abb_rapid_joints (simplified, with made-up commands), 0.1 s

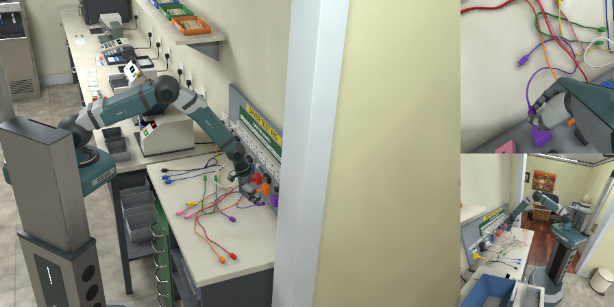R joints 50 61 82 16 -123, 451 -515 903, 0 -78 -63, 39 58 -72, 2, tips 14 34 124, 16 59 125, 6 45 63. Torso joints 769. Base. Camera -946 -1194 2007, 75 44 -50, 50 -86 0
MoveAbsJ [49.5,61.2,82.3,15.7,-122.9], v10, fine, tool0;
g_MoveTo 2.5;
Set_thumb [14.2,34.4,123.6];
Set_index [16.5,58.5,125.2];
Set_middle [6.0,45.2,62.6];
Set_torso [768.9];
Set_base [0.0,0.0,0.0];

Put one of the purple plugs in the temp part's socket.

MoveAbsJ [49.6,61.2,82.0,15.9,-122.9], v20, fine, tool0;
g_MoveTo 0.0;
Set_thumb [15.7,44.4,120.2];
Set_index [17.9,48.1,121.7];
Set_middle [6.0,45.3,62.6];
